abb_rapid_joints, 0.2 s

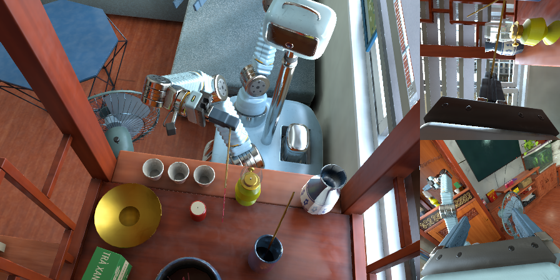R joints -18 -14 -46 97 58 94 101, 378 -316 958, 39 92 -7, 87 -39 -31, 94. L joints 124 -53 34 68 -56 97 132, 130 356 1186, -95 31 0, -4 -14 -99, 2. Torso joints 238. Camera 129 848 1966, 6 -49 -87, -99 -14 1
T_ROB_R: MoveAbsJ [-17.9,-13.6,-46.4,97.2,57.9,93.8,100.5], vmax, fine, tool0;
T_ROB_R: g_MoveTo 94.0;
T_ROB_L: MoveAbsJ [124.2,-52.7,34.4,68.0,-56.1,96.5,131.8], vmax, fine, tool0;
T_ROB_L: g_MoveTo 2.4;
Set_torso [238.3];

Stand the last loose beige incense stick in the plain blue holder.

T_ROB_L: MoveAbsJ [121.4,-49.3,37.8,67.2,-68.8,92.8,121.8], vmax, fine, tool0;
T_ROB_L: g_MoveTo 0.2;
